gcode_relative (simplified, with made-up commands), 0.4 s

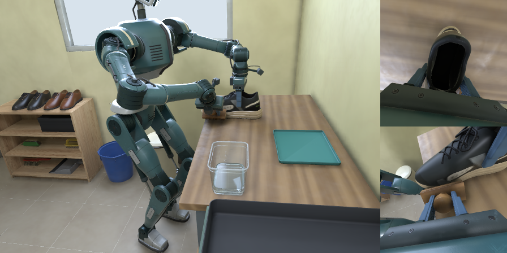R 361 -9 52, -16 67 -72, 98 19 -4, 37. L 448 99 76, 0 1 -100, 20 -98 -2, 69. Base. Camera 853 -1054 517, -46 78 -42, 87 48 -7

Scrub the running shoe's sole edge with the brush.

T1 G91 G1 X36.5 Y6.2 Z-0.1 A0.0 B0.0 C0.0 S0.0
T2 G91 G1 X0.2 Y1.4 Z0.2 A0.0 B-0.4 C1.0 S60.6
